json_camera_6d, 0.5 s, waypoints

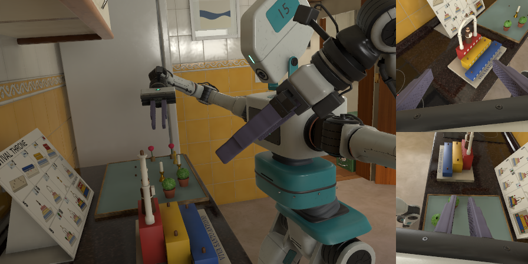R -138 -26 1137, 8 78 -63, -100 8 -3, 24. L 79 16 537, -60 58 56, 54 -23 81, 128. Base. Camera 450, -8 -97 -22
{"right": {"position": [-0.138, -0.026, 1.137], "rotation": [-0.025, -0.626, -0.780, -0.996, 0.080, -0.032], "gripper": 0.024}, "left": {"position": [0.079, 0.016, 0.537], "rotation": [-0.597, -0.782, 0.178, 0.537, -0.225, 0.813], "gripper": 0.128}, "base": [0.000, 0.000, 0.000]}

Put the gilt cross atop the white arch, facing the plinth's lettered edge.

{"right": {"position": [-0.118, 0.002, 1.322], "rotation": [-0.116, -0.644, -0.756, -0.993, 0.052, 0.108], "gripper": 0.024}, "left": {"position": [0.079, 0.016, 0.537], "rotation": [-0.597, -0.782, 0.178, 0.537, -0.225, 0.813], "gripper": 0.128}, "base": [0.000, 0.000, 0.000]}
